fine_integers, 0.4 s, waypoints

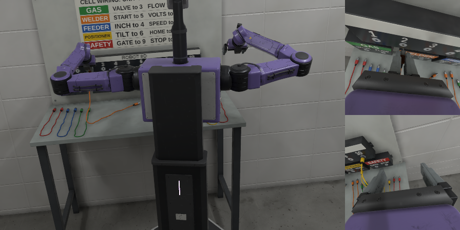R 556 -224 1108, 79 18 -59, 23 -97 0, 94. L 485 589 1033, 68 17 -71, 24 -97 0, 14. Base. Camera -1446 -211 1628, 90 16 -41, 15 -99 -6
55572,-22371,110839,-26917,-3047,-13707,9400,48501,58927,103349,-27971,-3432,-11562,1405,0,0,0

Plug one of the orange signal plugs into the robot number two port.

55547,-22405,110846,-26912,-3044,-13707,9400,48765,59034,103078,-27940,-3440,-11618,0,19,0,0
